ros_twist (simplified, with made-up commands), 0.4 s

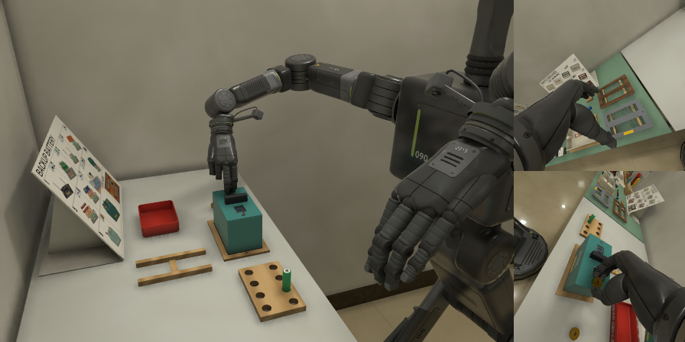R 397 -375 123, 1 -1 -100, 31 95 0, 17, tips 15 31 124, 23 63 125, 6 63 126, -10 42 56, -22 42 51. L 418 282 340, 0 0 -100, -100 0 0, 96, tips 15 12 123, 21 -106 124, 4 -106 125, -13 -107 122, -28 -104 102. Base. Camera 751 561 627, -38 -82 -42, -91 42 0

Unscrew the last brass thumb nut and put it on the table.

right_twist: {linear: {x: 0.004, y: 0.000, z: 0.000}, angular: {x: 0.02, y: 0.00, z: 2.00}}
right_gripper: {position: 0.002}
right_thumb: {thumb_x: 0.000, thumb_y: 0.000, thumb_z: 0.000}
right_index: {index_x: 0.000, index_y: 0.000, index_z: 0.000}
right_middle: {middle_x: 0.000, middle_y: 0.000, middle_z: 0.000}
right_ring: {ring_x: 0.000, ring_y: 0.000, ring_z: 0.000}
right_little: {little_x: 0.000, little_y: 0.000, little_z: 0.000}
left_twist: {linear: {x: 0.001, y: 0.000, z: 0.000}, angular: {x: 0.00, y: 0.00, z: 0.00}}
left_gripper: {position: 0.096}
left_thumb: {thumb_x: 0.000, thumb_y: 0.000, thumb_z: 0.000}
left_index: {index_x: 0.000, index_y: 0.000, index_z: 0.000}
left_middle: {middle_x: 0.000, middle_y: 0.000, middle_z: 0.000}
left_ring: {ring_x: 0.000, ring_y: 0.000, ring_z: 0.000}
left_little: {little_x: 0.000, little_y: 0.000, little_z: 0.000}
cmd_vel: {linear: {x: 0.000, y: 0.000}, angular: {z: 0.000}}
